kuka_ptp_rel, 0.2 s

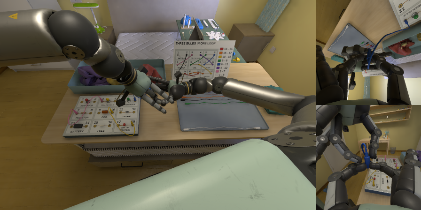R joints 30 69 -51 116 -16 43 146, 455 -103 286, 7 100 0, 100 -7 0, 5, tips 0 -13 129, 23 91 139, 0 9 130, -23 88 141. L joints 109 20 -92 119 -61 -1 40, 449 -100 312, 22 -45 -86, 90 44 0, 18, tips 0 18 145, 23 -103 129, 0 -17 147, -23 -102 130. Torso joints 769. Base. Head -19 54. Camera 124 -25 686, 55 -18 -81, -32 -95 0

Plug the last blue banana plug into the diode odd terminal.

R: PTP_REL {A1 0.00, A2 -0.03, A3 -0.02, A4 -0.08, A5 -0.01, A6 0.05, A7 -0.04}
R: GRIP(0.0)
L: PTP_REL {A1 -0.01, A2 -0.04, A3 -0.01, A4 -0.05, A5 0.00, A6 0.01, A7 -0.01}
L: GRIP(0.0)
L: SET_thumb({thumb_x 0.0, thumb_y -2.7, thumb_z 0.0})
L: SET_middle({middle_x 0.0, middle_y 2.0, middle_z 0.1})
